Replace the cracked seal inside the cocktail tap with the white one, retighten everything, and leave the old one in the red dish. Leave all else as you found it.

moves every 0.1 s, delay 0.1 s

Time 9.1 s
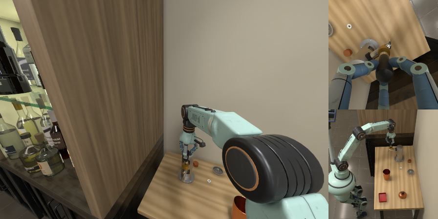C519 R529611376500600500404500473022t500482645i519509646m484511646e541542290

R500498500500446500500t500526485i464482474
R500498500500447500500
R500498500500448500500
R500498500500455501500
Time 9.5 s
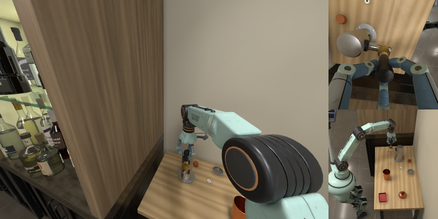C519 R528611376500600500453500412022t500483645i519510646m484510646e540542290

R500498500500464501500
R500498500501480500500t500523486i467483476m532483476
R500498500501493500500t500524486i465482475m533482475
Rt500525485i464481473m534482473
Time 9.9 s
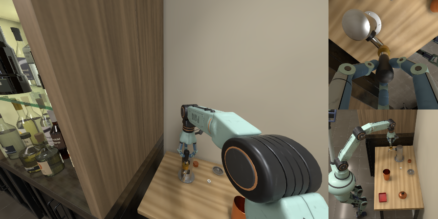C519 R528611376500600500494500400022t500483645i519510646m484510646e540542290

hold
R500498500500501500500t500518491i473486484m525487484
R500498500500506500500t500506497i490495496m509495496
R500498500500514500500t500499500i501500500m499500500
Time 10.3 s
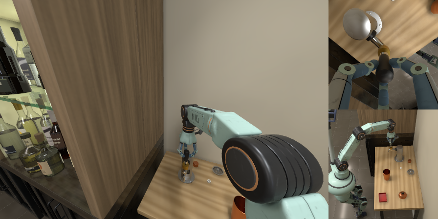C519 R528611376500600500491500400023t500482646i519510647m483511646e540542290

R500498500500530500500t500497500i502502500m497501500
R500499500500546500500t500495500i503503500m496502500
R500500500500554500500t500494500i503503499m495502499
R500500499500555499500t500495500m496502500
